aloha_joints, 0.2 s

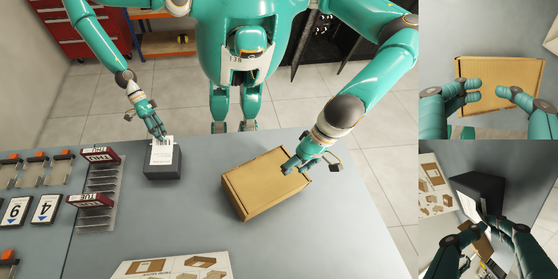R joints 39 104 -74 127 -23 -6 -52, 388 -342 87, 64 41 -66, -73 3 -69, 0, tips 0 -10 144, 12 3 145, -12 8 146. L joints 90 43 -78 76 -87 70 -16, 573 81 145, 15 -20 -97, 37 -90 24, 20, tips 0 19 130, 12 -18 131, -12 -18 131. Torso joints 486. Base. Camera 804 -164 717, -53 0 -85, 5 100 -3
[1.578, 0.743, -1.365, 1.329, -1.523, 1.213, -0.271, 0.16, 0.000, 0.019, 0.130, 0.012, -0.018, 0.131, -0.012, -0.018, 0.131, 0.681, 1.823, -1.285, 2.221, -0.406, -0.112, -0.902, 0.00, 0.000, -0.010, 0.144, 0.012, 0.003, 0.145, -0.012, 0.008, 0.146, 0.486, 0.000, 0.000, 0.000]

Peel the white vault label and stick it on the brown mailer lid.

[1.579, 0.750, -1.347, 1.342, -1.536, 1.225, -0.262, 0.16, 0.000, 0.019, 0.130, 0.012, -0.017, 0.131, -0.012, -0.018, 0.131, 0.513, 1.833, -1.090, 2.228, -0.269, -0.104, -1.030, 0.00, 0.000, -0.005, 0.142, 0.012, 0.001, 0.144, -0.012, 0.005, 0.144, 0.484, 0.000, 0.000, 0.000]
